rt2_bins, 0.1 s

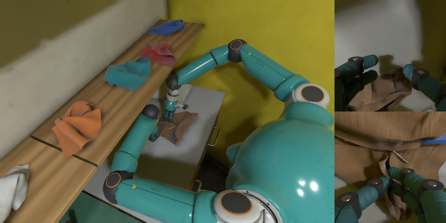R 561 -95 864, 7 13 -99, -34 94 10, 0, tips 0 -6 146, 12 5 148, -12 4 148. L 571 64 887, 36 -9 -93, 93 9 35, 33, tips 0 26 146, 12 -24 147, -12 -25 147. Base. Camera 50 418 1659, 50 -49 -71, -75 -66 -7

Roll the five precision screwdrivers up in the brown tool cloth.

0 128 128 128 128 128 128 255 128 128 128 128 128 128 128 128 128 128 128 128 128 128 128 187 128 128 128 128 128 128 128 128 128 128 128 128
